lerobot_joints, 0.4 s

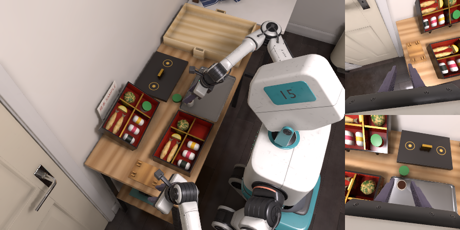R joints 103 53 -99 122 -109 77 72, 494 -205 70, 46 0 -89, 0 -100 0, 56. L joints 137 81 -118 137 -95 78 51, 413 297 139, 50 -5 -87, -10 -99 0, 40. Torso joints 271. Camera 168 577 1294, 25 -46 -85, -90 -43 -3
{"right_j1.pos": 102.5, "right_j2.pos": 53.1, "right_j3.pos": -99.3, "right_j4.pos": 122.2, "right_j5.pos": -108.9, "right_j6.pos": 77.2, "right_j7.pos": 71.8, "right_grip.pos": 43, "left_j1.pos": 136.9, "left_j2.pos": 80.9, "left_j3.pos": -117.9, "left_j4.pos": 137.2, "left_j5.pos": -94.6, "left_j6.pos": 78.2, "left_j7.pos": 50.6, "left_grip.pos": 31, "t1.pos": 270.7}

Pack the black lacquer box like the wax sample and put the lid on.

{"right_j1.pos": 98.0, "right_j2.pos": 52.8, "right_j3.pos": -101.4, "right_j4.pos": 122.6, "right_j5.pos": -114.8, "right_j6.pos": 74.4, "right_j7.pos": 74.2, "right_grip.pos": 43, "left_j1.pos": 136.9, "left_j2.pos": 80.9, "left_j3.pos": -117.9, "left_j4.pos": 137.2, "left_j5.pos": -94.6, "left_j6.pos": 78.2, "left_j7.pos": 50.6, "left_grip.pos": 31, "t1.pos": 270.7}
